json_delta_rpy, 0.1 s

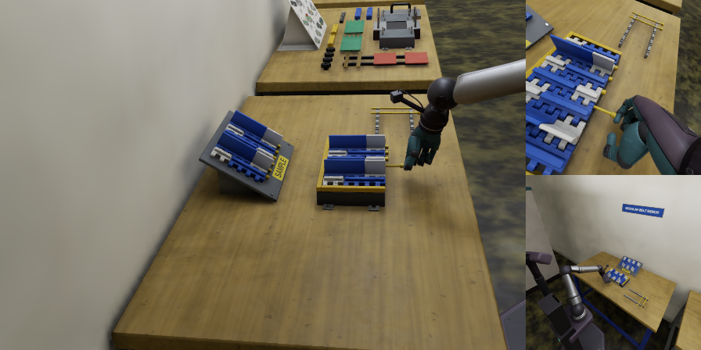R 545 90 42, 32 35 -88, 0 -93 -38, 9, tips 17 30 106, 18 65 107, 7 44 74, -10 40 66, -22 39 59. Base. Camera 595 1514 766, 20 -87 -45, -98 -18 -8

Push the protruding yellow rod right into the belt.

{"arm": {"position": {"x": 8.7, "y": 0.6, "z": 0.1}}}
